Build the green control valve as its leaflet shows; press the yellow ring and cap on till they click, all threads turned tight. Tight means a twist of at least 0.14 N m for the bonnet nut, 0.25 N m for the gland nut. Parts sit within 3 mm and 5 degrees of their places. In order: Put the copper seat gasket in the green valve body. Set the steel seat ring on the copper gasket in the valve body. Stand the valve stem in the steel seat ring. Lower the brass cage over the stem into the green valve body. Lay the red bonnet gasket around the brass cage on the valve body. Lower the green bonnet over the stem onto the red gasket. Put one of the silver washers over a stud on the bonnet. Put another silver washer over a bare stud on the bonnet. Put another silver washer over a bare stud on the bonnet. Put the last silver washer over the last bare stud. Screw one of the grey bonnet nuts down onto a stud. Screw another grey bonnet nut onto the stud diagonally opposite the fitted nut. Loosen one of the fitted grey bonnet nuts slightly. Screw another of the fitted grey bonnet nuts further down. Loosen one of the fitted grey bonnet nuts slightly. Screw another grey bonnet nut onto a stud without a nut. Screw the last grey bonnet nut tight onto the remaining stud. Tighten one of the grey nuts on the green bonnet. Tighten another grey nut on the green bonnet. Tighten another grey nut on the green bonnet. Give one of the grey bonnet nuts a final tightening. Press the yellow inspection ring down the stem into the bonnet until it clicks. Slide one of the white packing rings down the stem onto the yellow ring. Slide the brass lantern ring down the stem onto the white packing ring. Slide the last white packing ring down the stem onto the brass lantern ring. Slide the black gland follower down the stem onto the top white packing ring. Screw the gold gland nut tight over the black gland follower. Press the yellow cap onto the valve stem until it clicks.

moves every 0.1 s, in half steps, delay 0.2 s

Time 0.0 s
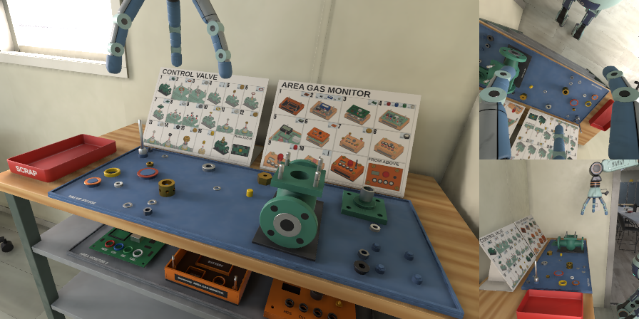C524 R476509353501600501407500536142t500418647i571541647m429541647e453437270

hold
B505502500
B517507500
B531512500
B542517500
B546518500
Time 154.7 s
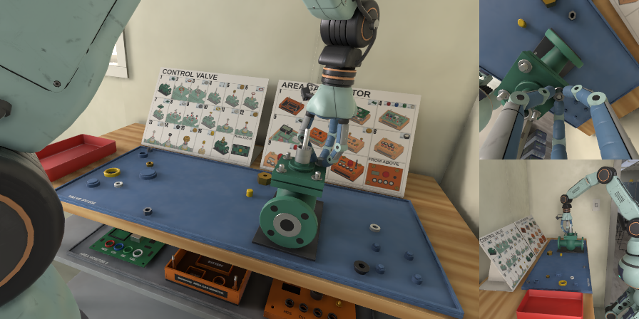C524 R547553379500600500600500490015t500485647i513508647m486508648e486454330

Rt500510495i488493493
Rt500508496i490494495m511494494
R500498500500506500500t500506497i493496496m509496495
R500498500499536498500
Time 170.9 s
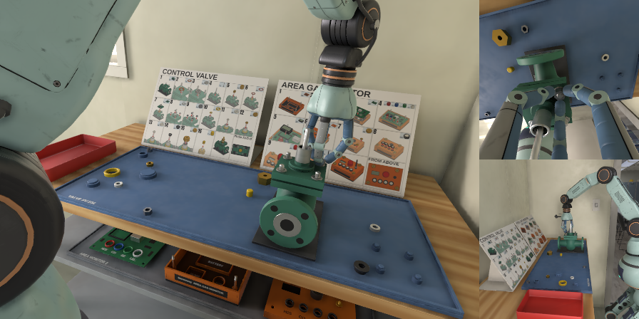C524 R547553379500600500555500417019t500482646i516507646m485510646e486454329

R500500500502402499500t500504500i495498500m504498500
R500500500500428500500t500505500i495497499m505497500
R500500500500464500500t500503499i495497498m504498498
R501500502500518500500t500506497i490494495m509495495
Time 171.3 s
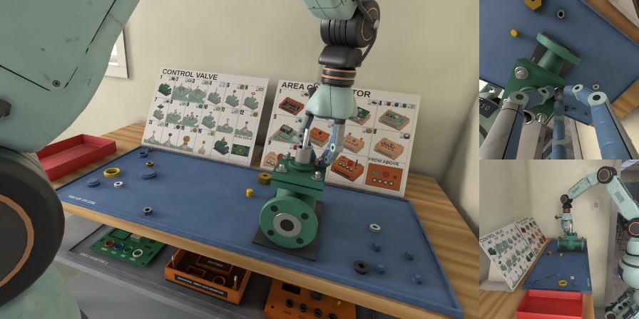C524 R547553379500600500597500476018t500484647i514509647m485509647e486454329

R500500500500566500500t500510494i486492491m514493491
R500500500500590500500m515492492
R500500500498602501500i485494492
R500500500498600501500t500507497i485496493m513490493
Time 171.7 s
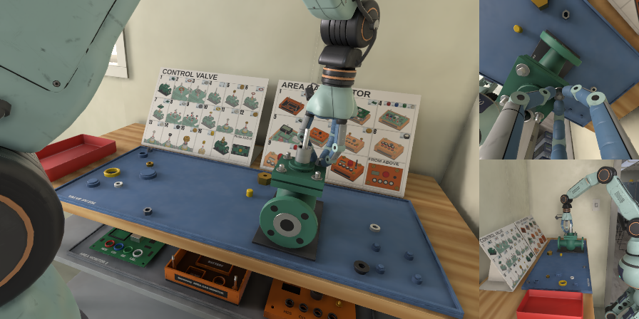C524 R547553379500600500595500468014t500486646i513506647m486509646e486454329

R500502500500590500500t500505498i489497495m508492495
R498506501500558500500t500498501i499500500m500499500
Rt500495501i504502501m496502501
R498508501500484500500t500493501i506503501m494503501
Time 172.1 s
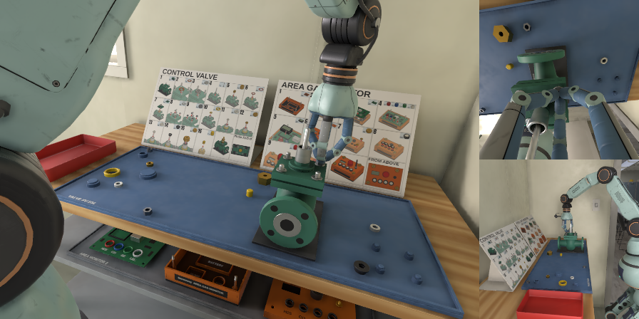C524 R547553379500600500549500413005t500491643i510503645m491507645e486454329

R498506501500454500500t500491502i508504502m492504502
R498504501500426500500t500489503i510506502m491504502
R500502500500404500500t500499503i502504502m501497501
R500500500500396500500i500503500m503496500
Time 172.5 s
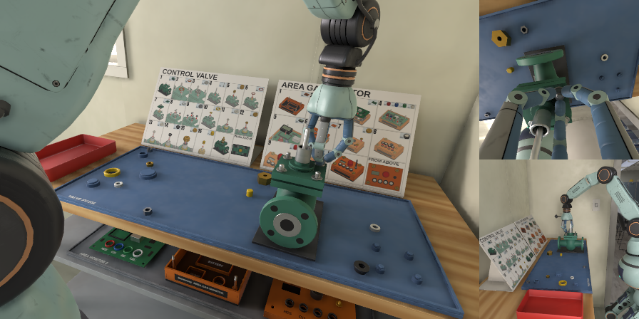C524 R547553379500600500554500416017t500485644i515506645m486510646e486454329

R500500500500400500500t500505500
R500500500501426502500t500506500m505497500
R500500500501460502500t500504498i495497498m506497497
R500500500500482500500t500507496i490494495m510495494
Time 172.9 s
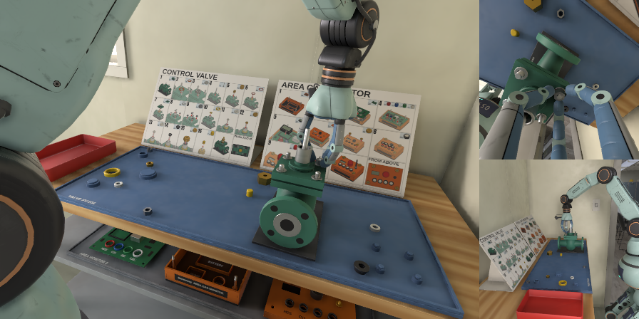C524 R547554379501600500597499476020t500483647i518510646m484508647e486454329

Rt500508495i488493495m512494493
Rt500506497i493496497m509495495
R501498502i496498498
R501498502500506500500
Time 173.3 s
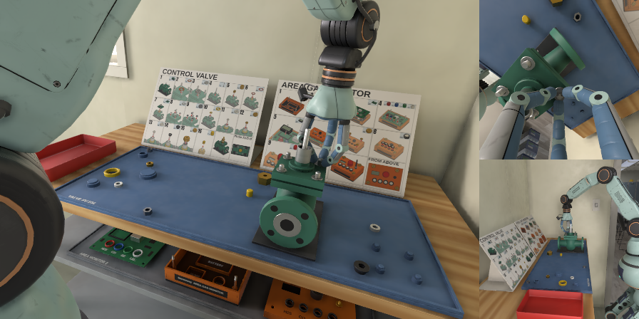C524 R547554379500600500600500495013t500487646i512507644m487507646e486454329

R501498502500538500500i495497498
R501498502500572500500t500507496i493496497m511494494
R501498502500592500500t500508496i491496496m511492493
R501500502499602498500m511491493
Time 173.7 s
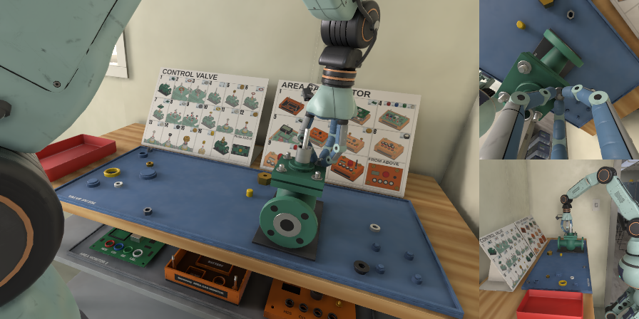C524 R547554379500600500597500476013t500486646i513506645m487508646e486454330

R501500502499600498500i490497495m511490493
R501498502500592500500t500506497i492498497m508493495
R500500500500558500500t500502499i497499499m503497498
R500500500t500499500i501501500m499500500
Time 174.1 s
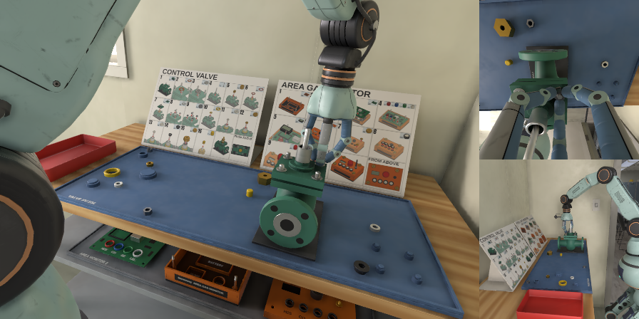C524 R547554379500600500556500417013t500487646i513506645m487508646e486454330

R500500500500484500500t500497500i502502500m497501500
R500500500500454500500t500495500i504503500m495502500
R500500500500426500500t500493500i506505501m494502500
R500500500500406500500t500503501i498501502m503497501
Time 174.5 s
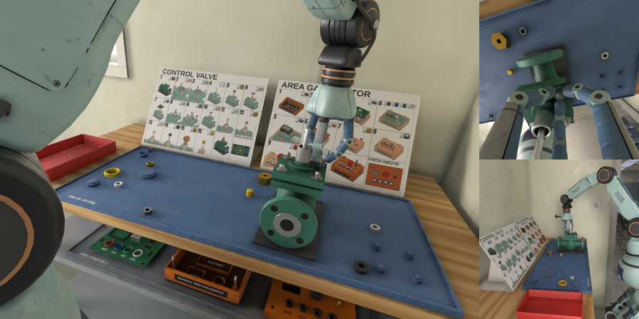C524 R547553379500600500550500414018t500484646i516507645m485510646e486454329

R500500500500396500500t500503501i492498502m503497501
R500500500501400502500t500504501i492496501m504497500
R500500500501426502500t500505500m505497500
R500502500500466500500t500504498i496497497m506497497
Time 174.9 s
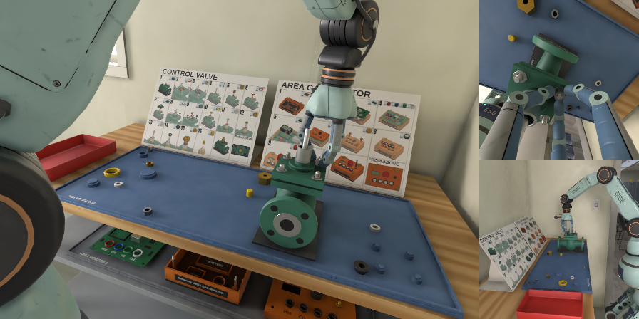C524 R547553379500600500595500468018t500484647i514508647m485509647e486454329

R500502500500520500500t500507496i491494494m512495494
R500500500500566500500t500507496i491495494
R500500500500590500500i489495494m512494494
R500500500500600500500t500508496i487496493m512492493
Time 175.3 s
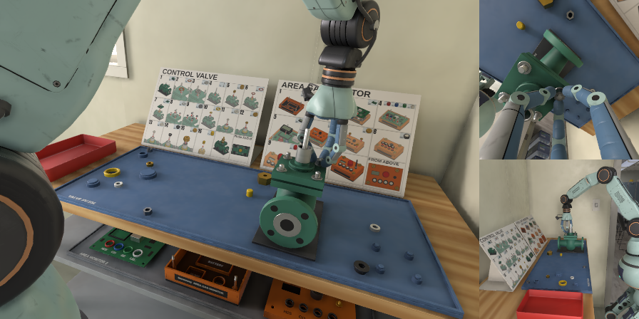C524 R547554379500600500597500475015t500486646i514507647m486508647e486454329

R500500500500600500500i485497492m512490492
R500500500498588501500t500506497i489497495m509491494
R500500500498558501500t500502499i497500499m502497499
R500500500499522498500t500499500i501501501m498500501
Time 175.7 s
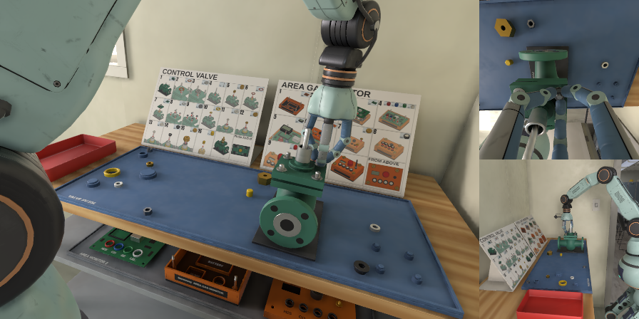C524 R547554379500600501563500422012t500487646i513505646m489510646e486454329

R500500500499484498500t500497500i503503500m495501500
R500500500500454500500t500495500i504504500m494501500
R500500500501426502500t500492500i506506500m493502500
R500500500502404499500t500503501i496501500m503496500
